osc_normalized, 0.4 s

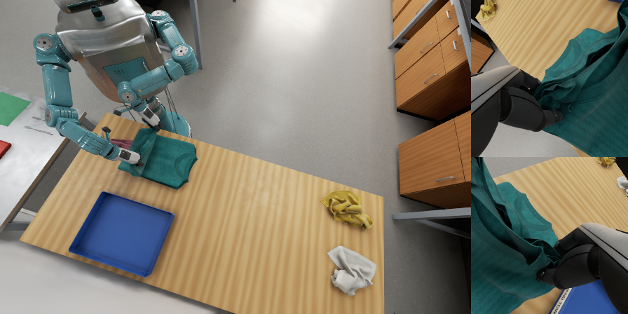R 583 -137 1015, -15 -23 -96, 54 79 -28, 4, tips 17 42 125, 21 61 126, 4 62 125. L 431 1 1014, -21 -18 -96, -74 -61 27, 5, tips 19 -45 124, 21 -72 124, 5 -58 130. Base. Camera 1040 114 1887, -30 22 -93, 44 90 7

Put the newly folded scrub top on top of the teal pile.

[0.088, 0.106, -0.140, -0.053, 0.049, -0.002, 0.99, 0.000, 0.000, 0.000, 0.000, 0.000, 0.000, 0.000, 0.000, 0.000, 0.088, 0.109, -0.138, -0.043, 0.062, -0.004, 1.00, 0.000, 0.000, 0.000, 0.000, 0.000, 0.000, 0.000, 0.000, 0.000, 0.000, 0.000, 0.000]
